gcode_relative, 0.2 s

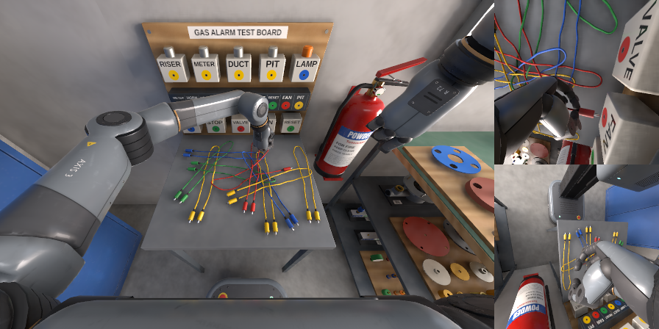R 407 -298 1065, 63 -29 -72, -44 63 -64, 6, tips 17 30 108, 25 62 109, 6 44 75, -13 40 67. L 659 -98 817, 57 -62 -54, 47 -29 83, 0, tips 15 -39 108, 25 -54 109, 6 -45 63, -14 -43 56. Base. Head 0 50. Camera 128 0 1281, 65 0 -76, 0 -100 0

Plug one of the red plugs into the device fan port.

T1 G91 G1 X0.0 Y0.0 Z0.0 A0.0 B0.0 C0.0 S6.2
T2 G91 G1 X3.5 Y-2.6 Z5.5 A-2.6 B0.9 C4.4 S0.3
